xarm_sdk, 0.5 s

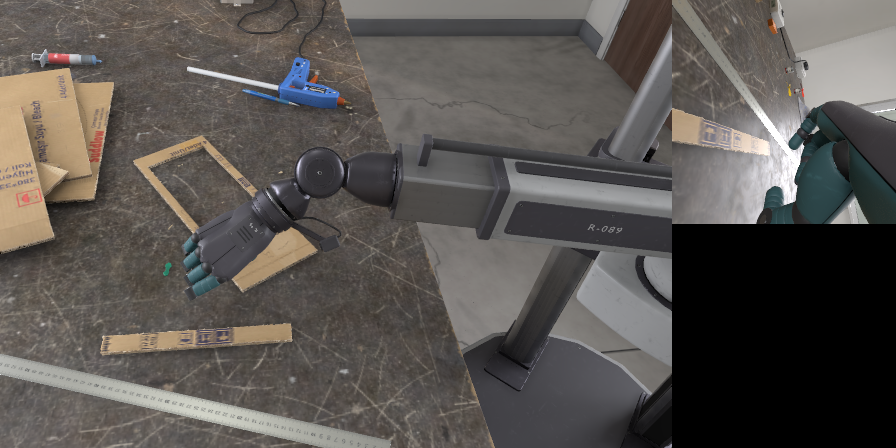R 528 -565 79, 23 -54 -81, 97 13 19, 24, tips 16 18 106, 16 78 105, 6 36 87, -9 32 78, -18 32 70. Camera 855 -142 717, -60 -38 -70, -59 80 7
arm.set_servo_cartesian([527.8, -564.6, 79.4, 166.7, 33.9, 90.2])
arm.set_gripper_position(223)
arm.move_thumb(16.4, 17.7, 106.3)
arm.move_index(16.3, 77.9, 105.4)
arm.move_middle(6.5, 36.4, 87.1)
arm.move_ring(-9.0, 31.6, 78.3)
arm.move_little(-18.3, 31.9, 70.3)

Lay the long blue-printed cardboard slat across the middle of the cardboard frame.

arm.set_servo_cartesian([551.6, -554.6, 84.1, 172.5, 41.0, 113.8])
arm.set_gripper_position(224)
arm.move_thumb(16.4, 18.3, 106.7)
arm.move_index(16.3, 78.0, 105.4)
arm.move_middle(6.5, 36.5, 87.3)
arm.move_ring(-9.2, 31.6, 77.4)
arm.move_little(-17.7, 32.1, 70.8)
